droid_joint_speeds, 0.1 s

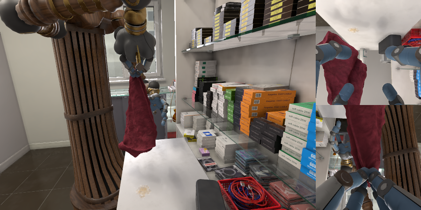R joints 38 82 -84 62 124 -111 -154, 698 -232 1246, -56 47 -68, -82 -23 52, 3, tips 0 -8 181, 8 2 183, 1 14 184, -12 -2 184. L joints -89 -26 57 117 32 -44 -57, 603 -10 973, 57 -63 -53, 27 75 -60, 86, tips 0 53 179, 52 0 179, 0 -53 179, -52 0 179. Torso joints 517. Camera 1159 -672 1273, -61 75 -24, 78 62 -4

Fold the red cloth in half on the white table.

[0.00, 0.00, 0.00, -0.01, 0.00, 0.00, 0.00, 1.00, 0.000, 0.000, 0.000, 0.000, 0.000, 0.000, 0.000, 0.000, 0.000, 0.000, 0.000, 0.000, -0.23, 0.14, 0.26, -0.13, 0.11, -0.09, -0.18, 0.62, 0.000, -0.060, 0.000, -0.060, 0.000, 0.000, 0.000, 0.060, 0.000, 0.050, 0.000, 0.000, 0.000]
